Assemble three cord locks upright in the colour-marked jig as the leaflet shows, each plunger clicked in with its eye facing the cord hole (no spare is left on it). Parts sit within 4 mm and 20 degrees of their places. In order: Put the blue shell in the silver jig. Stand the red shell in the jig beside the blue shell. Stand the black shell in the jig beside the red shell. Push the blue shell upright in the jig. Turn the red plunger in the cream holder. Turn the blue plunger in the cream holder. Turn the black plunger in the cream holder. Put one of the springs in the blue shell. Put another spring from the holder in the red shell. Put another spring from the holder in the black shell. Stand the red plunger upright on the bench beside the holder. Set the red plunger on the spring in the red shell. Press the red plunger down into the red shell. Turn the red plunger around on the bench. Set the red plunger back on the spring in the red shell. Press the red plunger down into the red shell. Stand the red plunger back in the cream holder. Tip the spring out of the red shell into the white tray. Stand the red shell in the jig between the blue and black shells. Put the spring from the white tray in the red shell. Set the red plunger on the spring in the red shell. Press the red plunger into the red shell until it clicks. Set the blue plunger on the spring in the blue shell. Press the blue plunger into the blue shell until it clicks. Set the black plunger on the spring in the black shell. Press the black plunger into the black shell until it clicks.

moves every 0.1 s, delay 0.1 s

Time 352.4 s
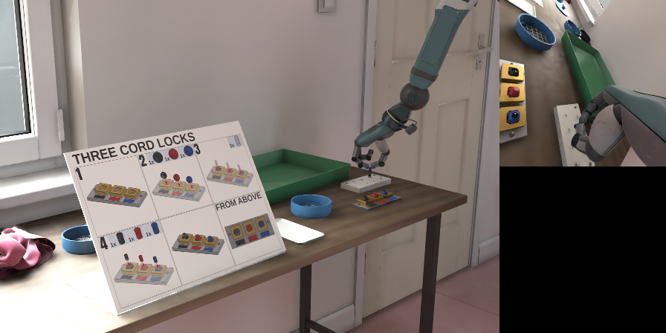C515 R582625698505599512402503517000t517534606i519553608m507543571e644493679

R510508456496495495500
R508511465497496496500
R505510475497497497500
R503507484
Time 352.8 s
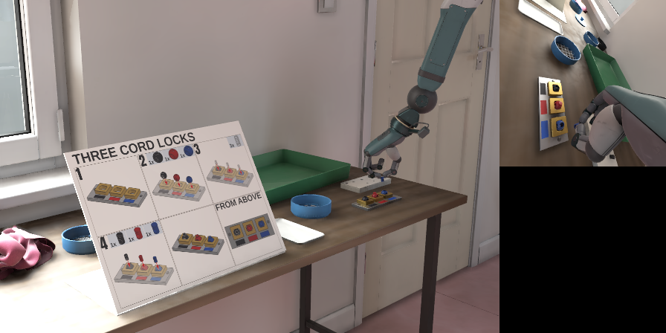C515 R587628681511599507401510510000t517534606i519553608m507543571e643492671

R501504491
hold
hold
hold
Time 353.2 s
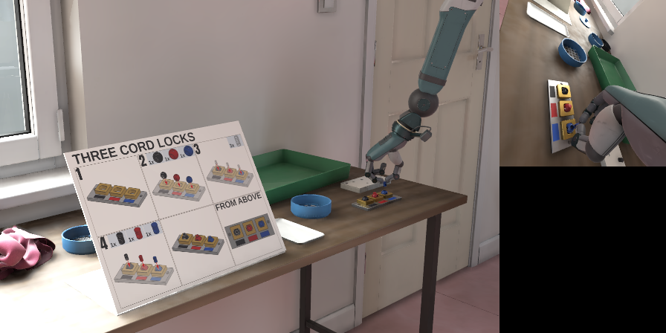C515 R587629679512599506401511510000t517534606i519553608m507543571e642492670

R500504501498502497500
R500508501497503495500
R499508501498503496500
R500506501
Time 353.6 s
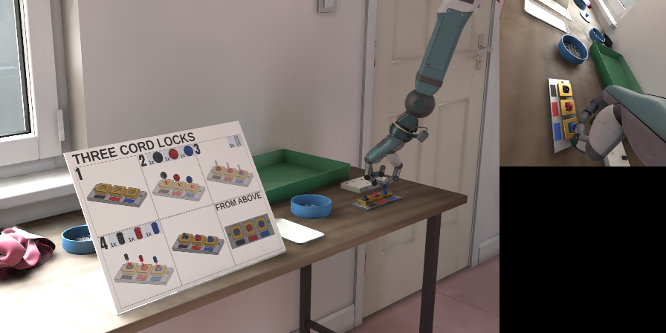C515 R587632679516599503402516512000t517534606i519553608m507543571e641493670

hold
R500502500
R499501500
R499501501
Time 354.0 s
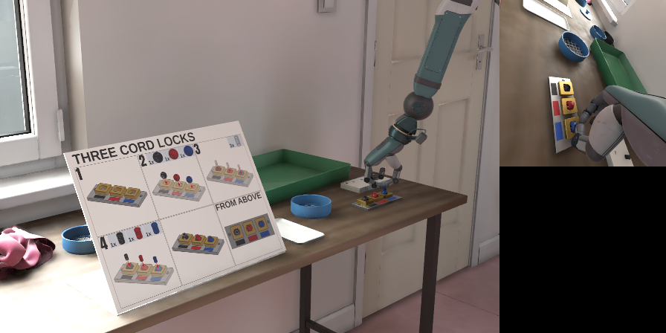C515 R588633679517599503402516513000t517534606i519553608m507543571e640495671

R499500501501499501500
R500501500501498502500
R501501499502497504500
R501501499504495505500
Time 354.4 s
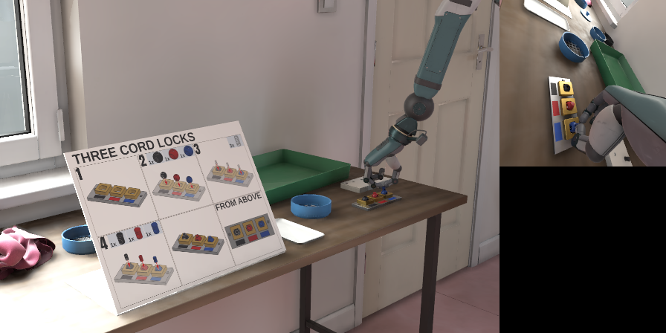C515 R587633679514599505401513511000t517534606i519553608m507543571e640495671

R502500499505494506500
R502500498505494507500
R501500498505494507500
R501500499504495505500
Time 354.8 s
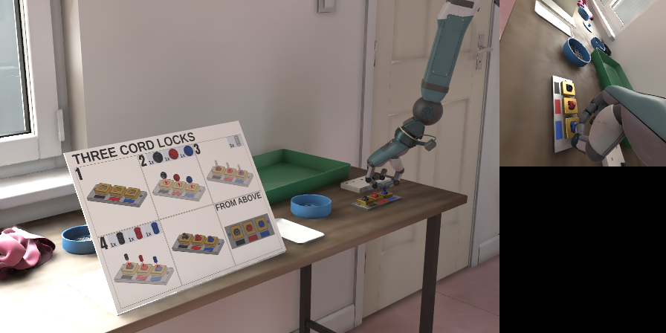C515 R587633679503599513400503502000t517534606i519553608m507543571e639495670

R501500500503497503500
R500500500
hold
hold
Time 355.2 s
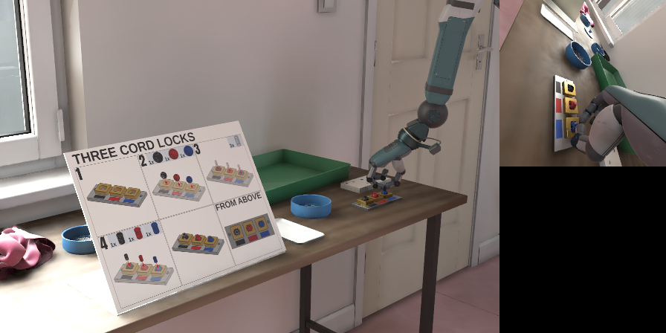C515 R587633679500599516400500499000t517534606i519553608m507543571e639496670

hold
Rt500501499
Rt500501500i500499500
Rt500499500i500501500
Rt500496500i500504500
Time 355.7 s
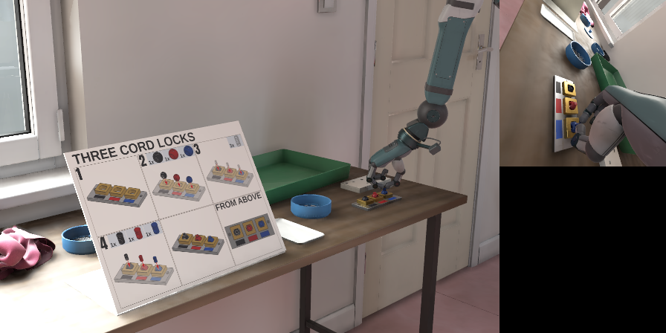C515 R587633679500599516400500500000t517534607i519553608m507543571e639496670

Rt500494500i499507500
Rt500496500i499510499m500500502
Rt500499500i499507500
hold
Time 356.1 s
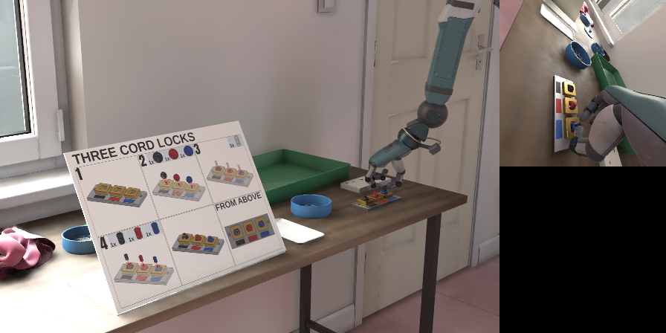C515 R587633679500599516400500500008t517529606i518561608m507543572e639496670

Rm499500502
R500499500
hold
R500497500
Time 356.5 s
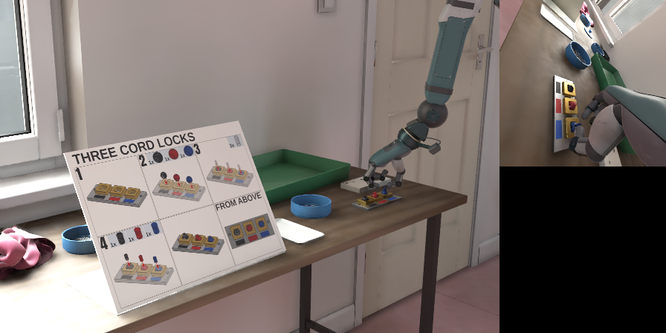C515 R587633679500599516400500500008t517530606i518563608m506543574e639496670

R501496500499501500500
R504496500498504502500
R507498500496507505500
R510500499494509507500
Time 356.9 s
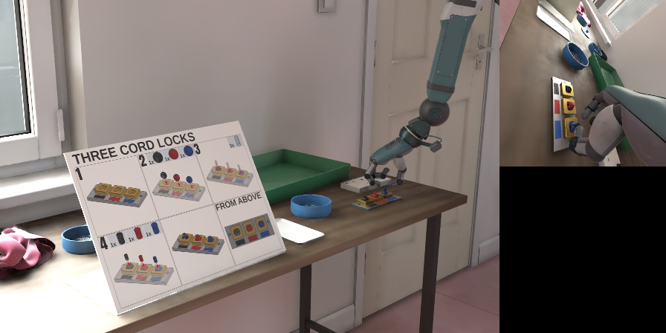C515 R588632679499599513400498503008t517530606i518563608m506543574e640494670

R511501499494510507500
R508501500495508505500
R505501500496505503500
R503501500498503502500
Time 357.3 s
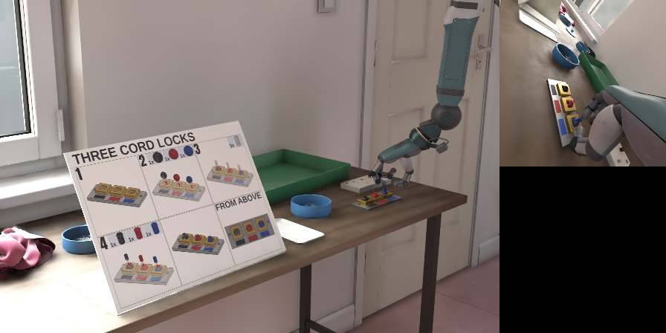C515 R592632678491599506402490517008t517530606i518563608m506543574e639495671

hold
hold
hold
R500502500
R500503500
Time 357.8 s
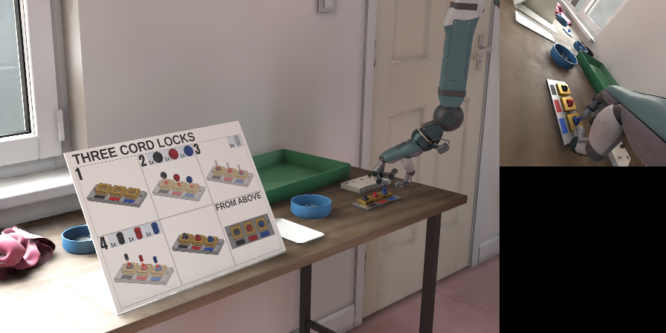C515 R592632678490599505402489518008t517530606i518563608m506543574e639496671

R500504500
R500503500
R500503500
R500503500
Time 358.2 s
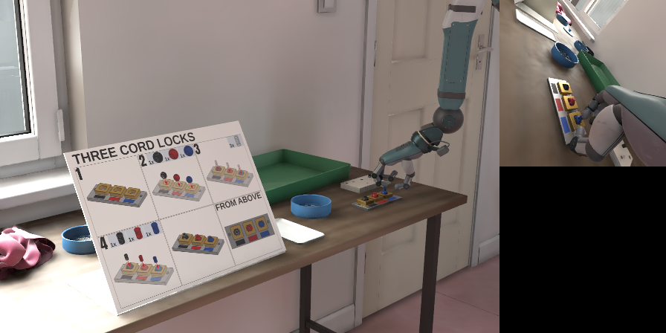C515 R592634678490599505402489518008t517530606i518563608m506543574e638497671

R500503500
R500503500
R499503500i500501500
R499503501
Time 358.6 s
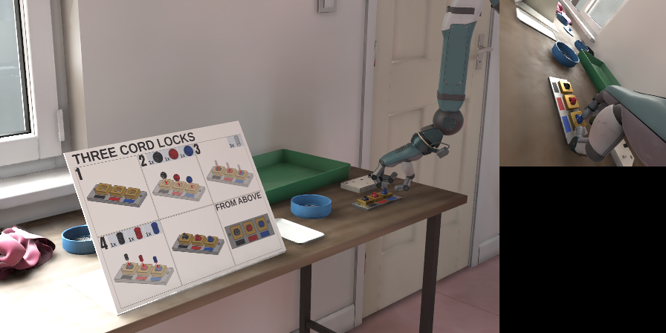C515 R592635678490599505402489518008t517530606i518563607m506543574e637498672

R500503501
R500504501i499502501
Ri499502502
R500504501
